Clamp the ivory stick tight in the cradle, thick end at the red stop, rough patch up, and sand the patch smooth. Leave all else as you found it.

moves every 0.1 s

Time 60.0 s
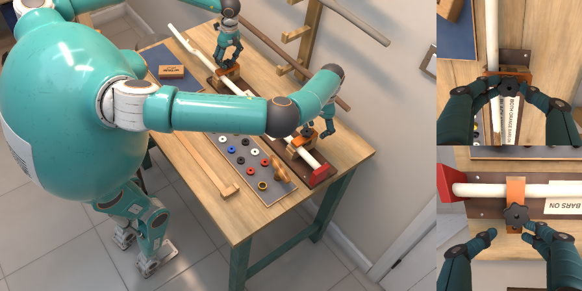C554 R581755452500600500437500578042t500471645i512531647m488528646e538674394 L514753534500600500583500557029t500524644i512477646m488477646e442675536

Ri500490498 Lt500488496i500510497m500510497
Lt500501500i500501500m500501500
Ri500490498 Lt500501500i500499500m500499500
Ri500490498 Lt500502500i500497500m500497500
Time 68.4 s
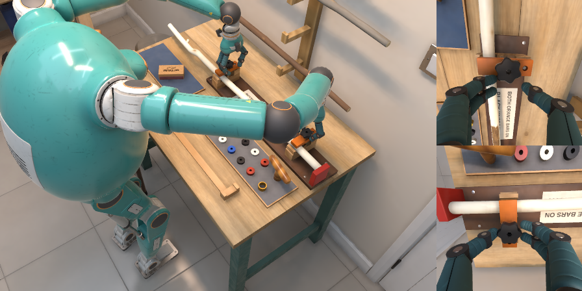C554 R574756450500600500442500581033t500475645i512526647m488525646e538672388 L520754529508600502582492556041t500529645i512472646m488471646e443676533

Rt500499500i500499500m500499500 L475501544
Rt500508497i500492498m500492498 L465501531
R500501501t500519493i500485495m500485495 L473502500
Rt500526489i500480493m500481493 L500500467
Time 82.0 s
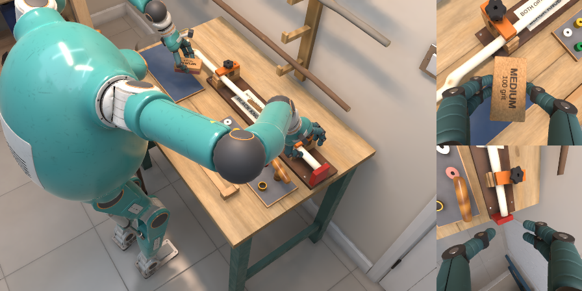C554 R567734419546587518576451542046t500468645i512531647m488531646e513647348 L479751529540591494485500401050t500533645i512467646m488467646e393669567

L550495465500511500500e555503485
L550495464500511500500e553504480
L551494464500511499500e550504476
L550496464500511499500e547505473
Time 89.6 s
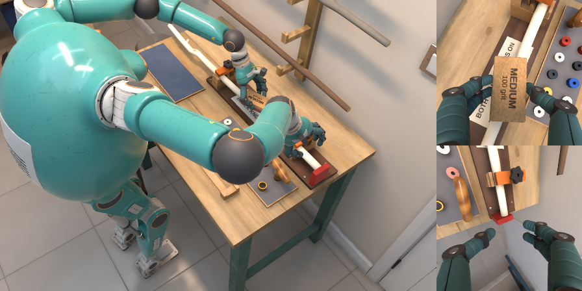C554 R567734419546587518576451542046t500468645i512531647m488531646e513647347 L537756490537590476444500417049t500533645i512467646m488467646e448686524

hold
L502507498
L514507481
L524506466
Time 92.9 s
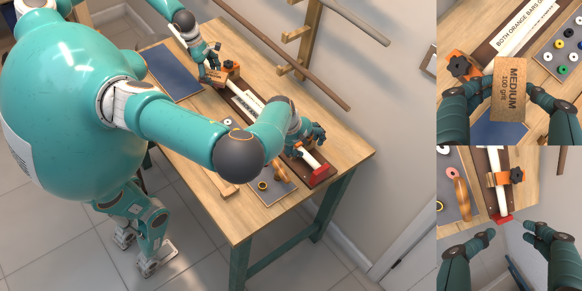C554 R567734419546587518576451542046t500468645i512531647m488531646e513647347 L497752516539592491475501403049t500533645i512467646m488467646e416673559

L450508534500489500500
L449508535501488500500
L450508534501489500500e449496514
L451509533500489500500e449495510
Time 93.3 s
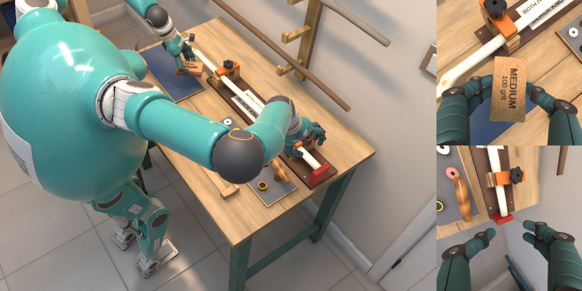C554 R567734419546587518576451542046t500468645i512531647m488531646e513647347 L475755531541591499492502400049t500533645i512467646m488467646e393672568

L454513532500490500500e451499506
L461519527500492500500e459504502
L474528517500495500500e477513500
L490533507e495519499
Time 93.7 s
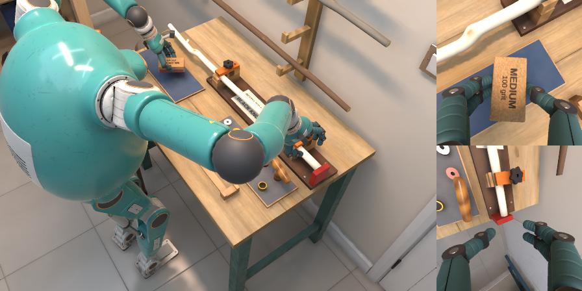C554 R567733419546587518576451542046t500468645i512531647m488531646e513647347 L458764543541591504504502400049t500533645i512467646m488467646e376674569

L498529502
L500519501
L500511499
L500503499
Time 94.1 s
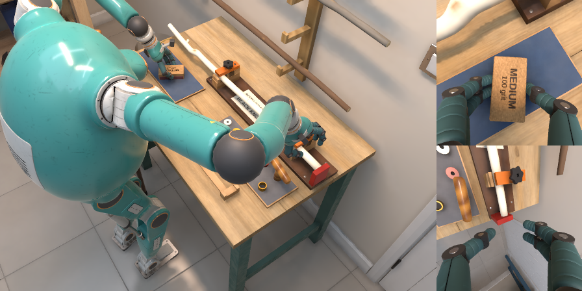C554 R567734419546587518576451542046t500468645i512531647m488531646e513647348 L458772544542591504505502400049t500533645i512467646m488467646e376680569

hold
hold
L500491499
L500479499
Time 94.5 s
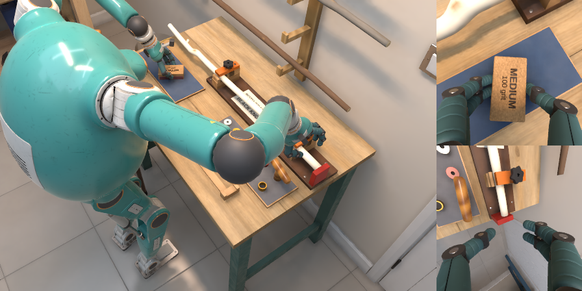C554 R567734419546587518576451542046t500468645i512531647m488531646e513647348 L457771544541591503505502400050t500533645i512467646m488467646e376679569

L504465499500502500500
L509460495500504501500
L524467485500507501500e522479500
L538479475500509501500e541490498
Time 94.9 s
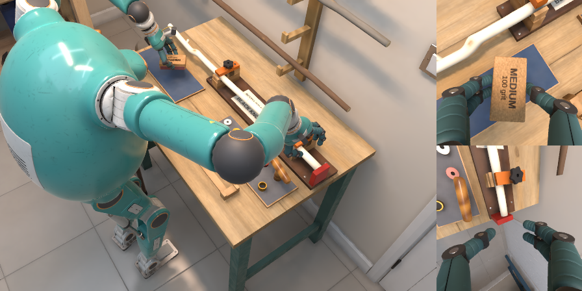C554 R567733419546587518576451542046t500468645i512531647m488531646e513647348 L463756540541591501499502400050t500533645i512467646m488467646e379669569

L547488469500511501500e551498495
L550493468500511501500e554502491
L549495468500511501500e552504487
L549495467500511500500e551504483
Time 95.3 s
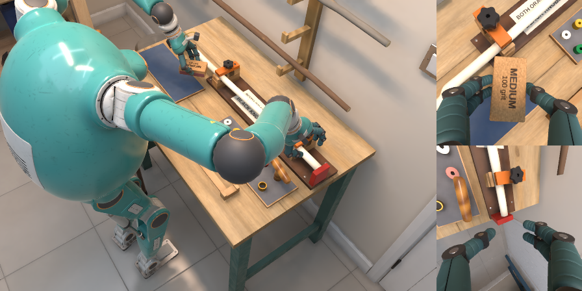C554 R567734419546587518576451542046t500468645i512531647m488531646e513647348 L484752526539592494482501402050t500533645i512467646m488467646e402670565

L549495467500511499500e549503480
L550496467500511499500
L550495468500511499500
L549495468499510499500
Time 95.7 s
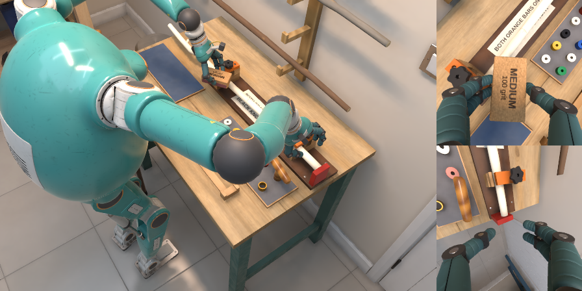C554 R567734419546587518576451542046t500468645i512531647m488531646e513647348 L506750511538592487465501406050t500533645i512467646m488467646e424672554

L549495467499511499500
L549495467500511499500
L547496469500510499500
L544499472500508498500
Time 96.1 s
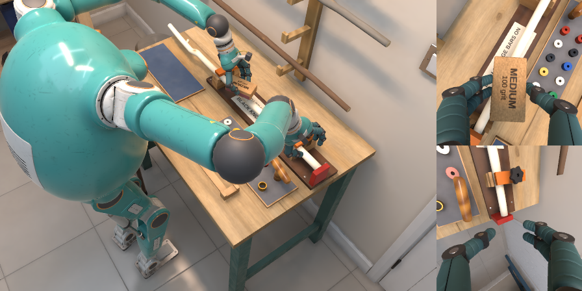C554 R567734419546587518576451542046t500468645i512531647m488531646e513647348 L527748496535592480450501413050t500533645i512467646m488467646e441676537

L531509480500505498500
L518520489500503499500
L508522497
L502517500
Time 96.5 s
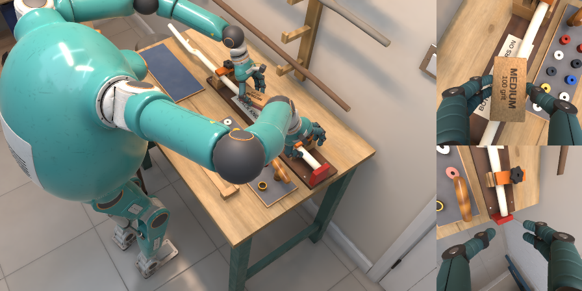C554 R567734419546587518576451542046t500468645i512531647m488531646e513647348 L537755490535591478446501416050t500533645i512467646m488467646e447684525

L500509501
hold
hold
L500503500500500500500
L501503499
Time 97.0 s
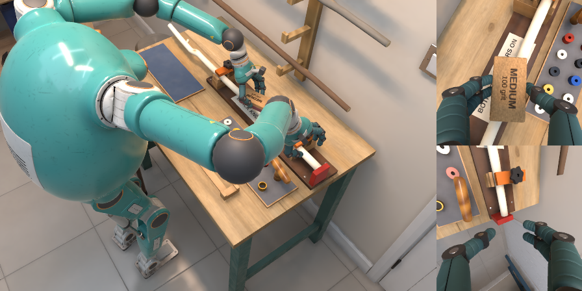C554 R567734419546587518576451542046t500468645i512531647m488531646e513647348 L537756490536591478446501416049t500533645i512467646m488467646e447685525

L505504492
L511505484t500479495i500519495m500519496
L515505479
L513505480
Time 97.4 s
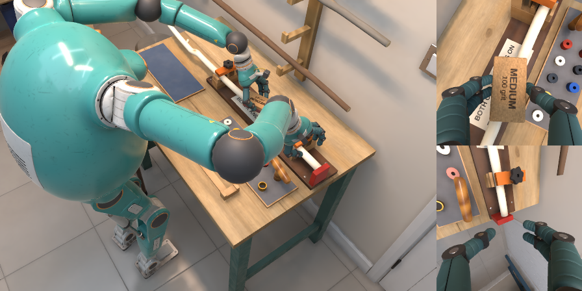C554 R567734419546587518576451542046t500468645i512531647m488531646e513647348 L541756485536591478446501416049t500533645i512467646m488467646e450686518

L502505494
L490505512
L478506528
L471506539
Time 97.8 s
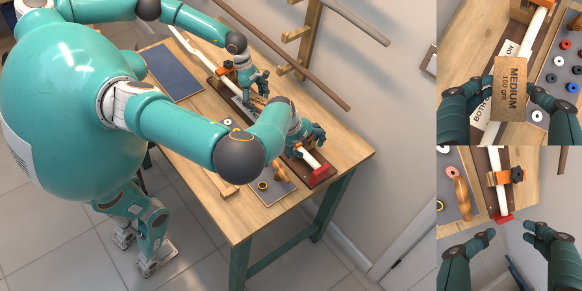C554 R567734418546587518576451542046t500468645i512531647m488531646e513647347 L538756487536591478445501416049t500534645i512467646m488467646e448685523

L473506536
L481506525
L495506507
L508506490
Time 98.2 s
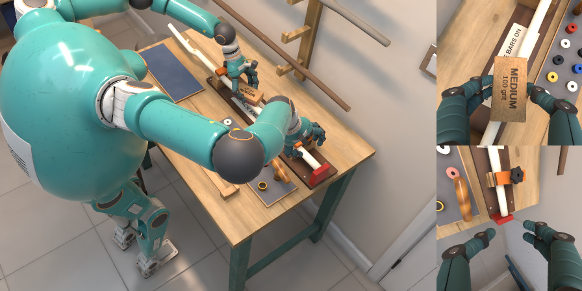C554 R567734419546587518576451542046t500468645i512531647m488531646e513647348 L531756497536591478446501416049t500534645i512468646m488467646e442684534

L520506474
L527506463
L524505465
L516505476
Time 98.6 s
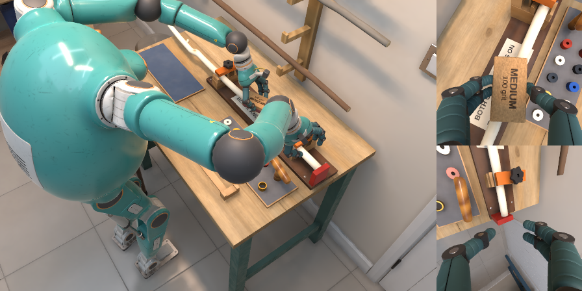C554 R567734419546587518576451542046t500468645i512531647m488531646e513647348 L541756485536591478446501416049t500534645i512467646m488467646e450686518

L503505494
L490505512
L478506528
L471506539
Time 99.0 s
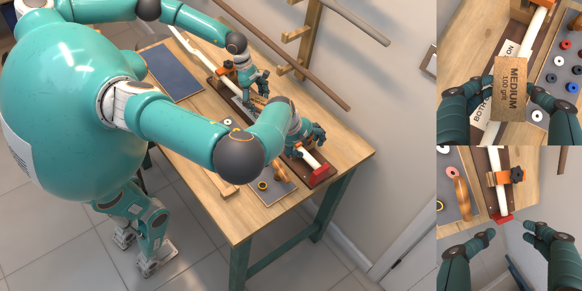C554 R567734419546587518576451542046t500468645i512531647m488531646e513647347 L538756487536591478445501416049t500534645i512468646m488468646e448685523

L473506536
L481507525
L495507507
L508507490
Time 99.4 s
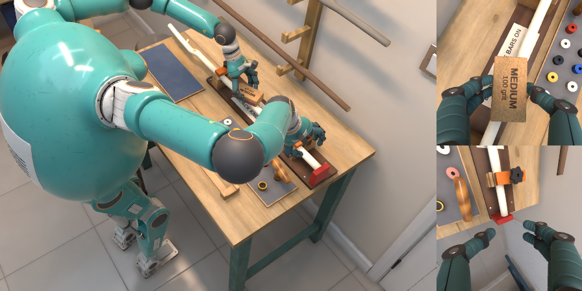C554 R567734419546587518576451542046t500468645i512531647m488531646e513647348 L531756497536590478446501416049t500534645i512468646m488468646e442684533

L520506474
L527506463
L524506465
L516506475
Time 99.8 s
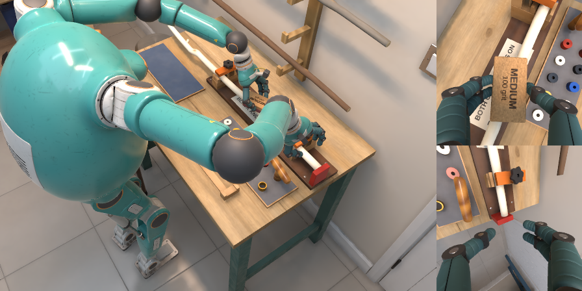C554 R567734419546587518576451542046t500468645i512531647m488531646e513647348 L541756485536591478446501416049t500534645i512468646m488467646e450686518

L502505494
L490506512
L479506528
L471506539
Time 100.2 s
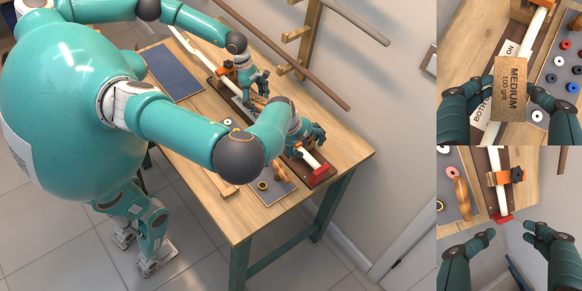C554 R567734419546587518576451542046t500468645i512531647m488531646e513647347 L538756487536591478445501416049t500534645i512468646m488468646e448685523

L473507536
L481507525
L495507506
L506507491
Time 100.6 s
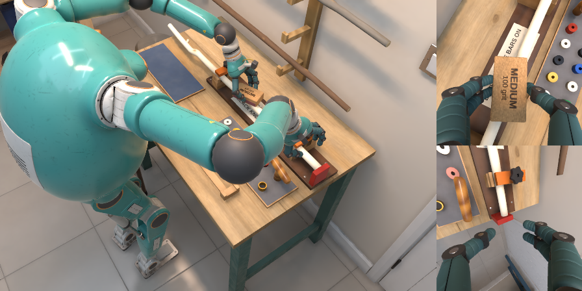C554 R567734419546587518576451542046t500468645i512531647m488531646e513647348 L531756497536591478446501416049t500534645i512468646m488468646e442684533

L513507482
L514506479
L509506485
hold
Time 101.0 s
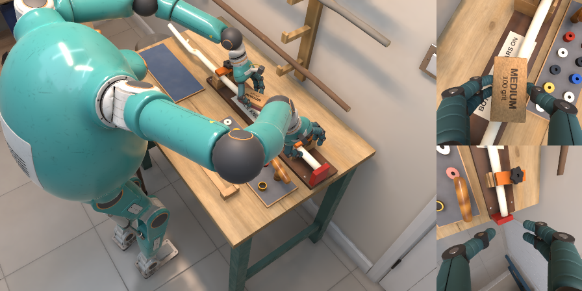C554 R567734419546587518576451542046t500468645i512531647m488531646e513647348 L536756491536591478446501416049t500534645i512468646m488467646e447685526

hold
hold
L500492500
L498483501
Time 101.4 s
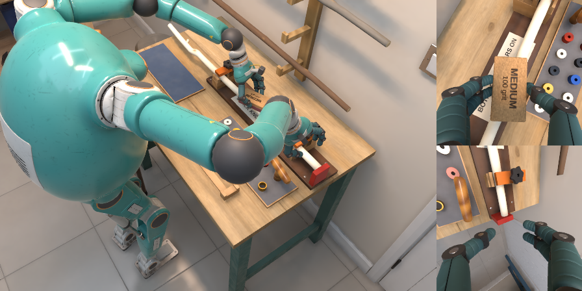C554 R567734419546587518576451542046t500468645i512531647m488531646e513647348 L536755490535591478446501416050t500534645i512468646m488468646e447684526

L491476507500497500500
L478478514500495501500
L465489524500493501500
L456502530500490501500
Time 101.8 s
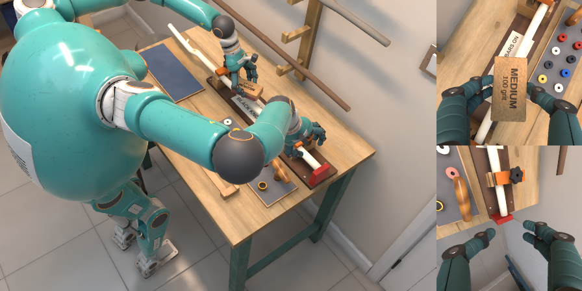C554 R567733419546587518576451542046t500468645i512531647m488531646e513647347 L530747494537591480450501413050t500534645i512468646m488468646e440676538

L451508533500489501500t500477494i500517496m500517496
L450508533500489501500
L450509533500489501500
L451509532499489501500
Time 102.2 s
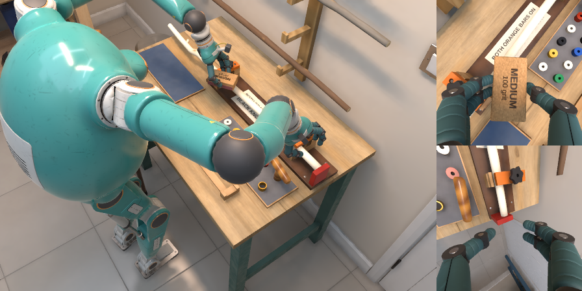C554 R567734419546587518576451542046t500468645i512531647m488531646e513647347 L506750511539591488467502406050t500534645i512468646m488468646e423673555

L451509532499489501500
L451508532500489501500
L452508532500489500500
L452509532500489500500
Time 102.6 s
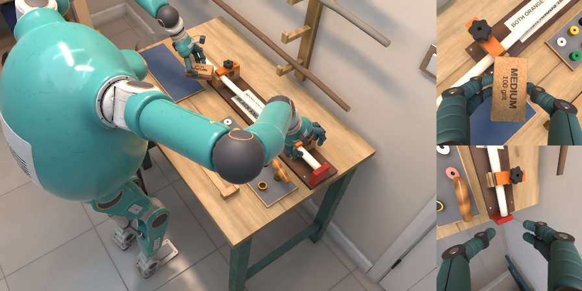C554 R567734419546587518576451542046t500468645i512531647m488531646e513647347 L484754526541591494484501401050t500534645i512468646m488468646e401673565

L451509532499489500500e450496511
L452509532499489500500
L457514529500490499500
L463522524500492499500
